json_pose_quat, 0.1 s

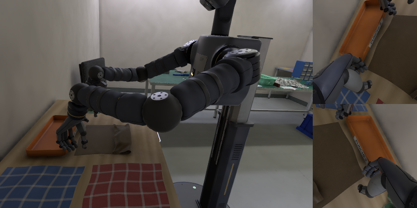R 603 -120 851, -27 -15 -95, 83 47 -31, 32, tips 15 23 124, 21 70 125, 4 70 125, -12 71 122, -28 72 109. L 609 129 851, -27 16 -95, -82 48 32, 31, tips 15 -24 124, 21 -70 125, 4 -70 126, -12 -70 122, -28 -72 109. Base. Camera 459 771 1279, -19 -91 -36, -98 16 9
{"right": {"position": [0.603, -0.120, 0.851], "rotation": [0.080, -0.497, -0.853, 0.136], "gripper": 0.032, "thumb": [0.015, 0.023, 0.124], "index": [0.021, 0.070, 0.125], "middle": [0.004, 0.070, 0.125], "ring": [-0.012, 0.071, 0.122], "little": [-0.028, 0.072, 0.109]}, "left": {"position": [0.609, 0.129, 0.851], "rotation": [0.079, 0.491, -0.856, -0.139], "gripper": 0.031, "thumb": [0.015, -0.024, 0.124], "index": [0.021, -0.070, 0.125], "middle": [0.004, -0.070, 0.126], "ring": [-0.012, -0.070, 0.122], "little": [-0.028, -0.072, 0.109]}, "base": [0.000, 0.000, 0.000]}

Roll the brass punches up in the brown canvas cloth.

{"right": {"position": [0.598, -0.120, 0.854], "rotation": [0.077, -0.497, -0.854, 0.134], "little": [-0.027, 0.072, 0.109]}, "left": {"position": [0.603, 0.129, 0.854], "rotation": [0.076, 0.491, -0.857, -0.137], "index": [0.021, -0.070, 0.126]}, "base": [-0.002, 0.000, 0.000]}
